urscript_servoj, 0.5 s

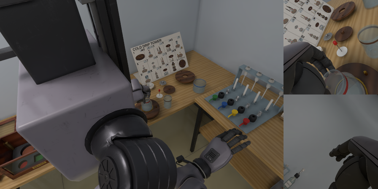R joints -35 12 138 146 8 -149, 399 -185 339, 87 -8 -49, 50 20 84, 96, tips 15 -12 123, 26 105 124, 5 106 125, -16 106 122, -40 102 103. L joints -21 14 109 -15 -62 52, 355 395 118, 1 -2 -100, -77 -64 0, 44, tips 15 -16 124, 23 -76 125, 5 -76 125, -12 -43 56, -28 -40 51. Torso joints 548. Base. Camera 17 -338 925, 28 67 -69, 88 -47 -10
servoj([-0.6097, 0.2083, 2.4081, 2.5420, 0.1405, -2.5996]) # right
rq_move(0) # right
set_thumb([0.015, -0.012, 0.123]) # right
set_index([0.026, 0.105, 0.124]) # right
set_middle([0.005, 0.106, 0.125]) # right
set_ring([-0.016, 0.106, 0.122]) # right
set_little([-0.040, 0.102, 0.103]) # right
servoj([-0.3590, 0.2380, 1.8979, -0.2565, -1.0791, 0.9084]) # left
rq_move(137) # left
set_thumb([0.015, -0.016, 0.124]) # left
set_index([0.023, -0.076, 0.125]) # left
set_middle([0.005, -0.076, 0.125]) # left
set_ring([-0.012, -0.043, 0.056]) # left
set_little([-0.028, -0.040, 0.051]) # left
set_torso([0.548])
set_base([0.000, 0.000, 0.0000])

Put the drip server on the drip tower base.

servoj([-0.6099, 0.2099, 2.4094, 2.5417, 0.1421, -2.5986]) # right
servoj([-0.3625, 0.2509, 1.9521, -0.2384, -1.1336, 0.8983]) # left
rq_move(177) # left
set_thumb([0.017, -0.039, 0.119]) # left
set_index([0.022, -0.065, 0.123]) # left
set_middle([0.005, -0.066, 0.123]) # left
set_little([-0.028, -0.041, 0.051]) # left
